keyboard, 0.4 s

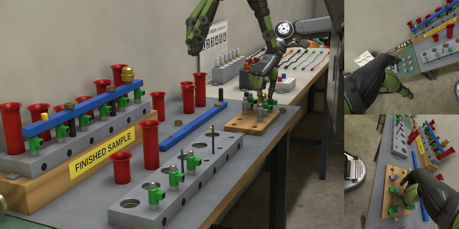R 293 426 1493, 0 100 -1, -78 0 -62, 15, tips 15 26 124, 15 68 125, 7 43 74, -10 40 66, -22 39 60. L 90 122 717, 0 100 0, 97 0 -24, 96, tips 15 12 123, 21 -106 124, 4 -106 125, -13 -107 122, -28 -104 102. Base. Camera 519, -1 30 95, 100 4 0

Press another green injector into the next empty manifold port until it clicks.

R> f11 x11 thumb 1 8 0 index 1 -9 0
